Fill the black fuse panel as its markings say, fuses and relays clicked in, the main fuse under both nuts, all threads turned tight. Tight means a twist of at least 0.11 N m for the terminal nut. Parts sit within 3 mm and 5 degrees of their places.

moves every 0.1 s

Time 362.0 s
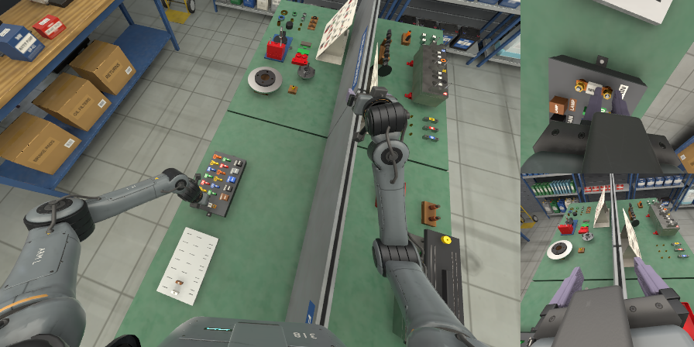C568 R587616367523549584597491479094e592634244 L432726300499600500400499510022e387609263

L500500501500444500500
L500501500501444500500
L500501500501444500500
L500500500500444500500
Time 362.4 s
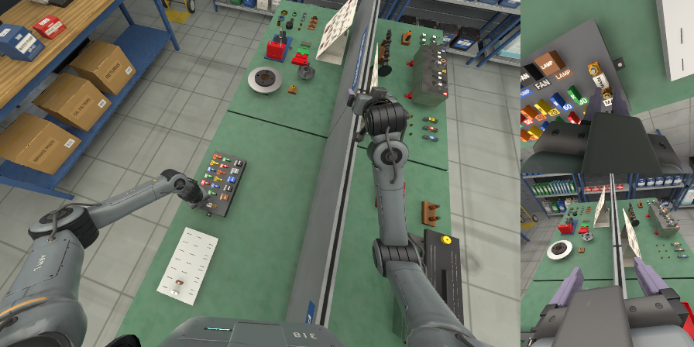C568 R587617367523549584597491479094e592635244 L432726300499600500427500431022e387614258

L500500500500444500500
L500500500500444500500
L500500499500444500500
L500500500501444500500
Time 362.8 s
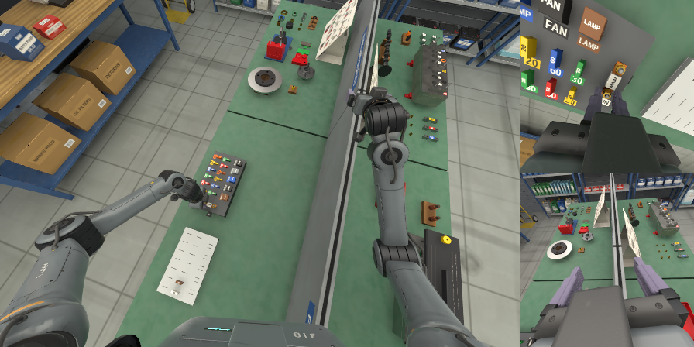C568 R587617367523549584597491479094e592635244 L432726300500600500504500400022e388619253

L501500500501444500500e502509491
L501500500500444500500
L500500501500444500500
L500500500500444500500
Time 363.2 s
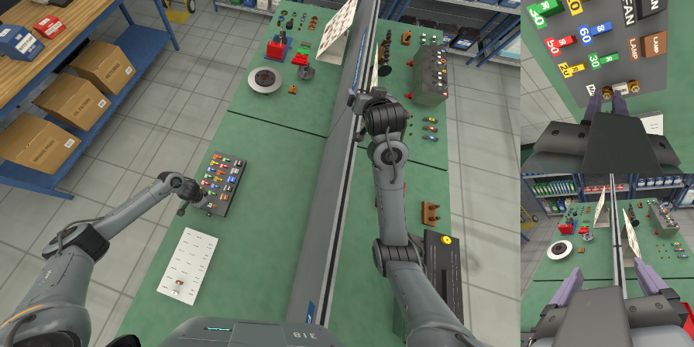C568 R587616367523549584597491479094e592635244 L432726300499600500578500437022e389623249

L500500499500444500500
L500500500501444500500
L500501500501444500500
L500501500500445500500
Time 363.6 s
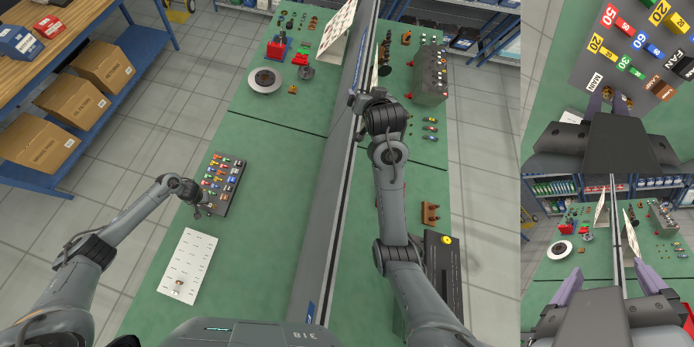C568 R587616367523549584597491479094e592635244 L432726300499600500599501517022e392629243

L500500500500445500500e508511490
L501499500500447500500
L500500500500459500500
L500501500501473500500
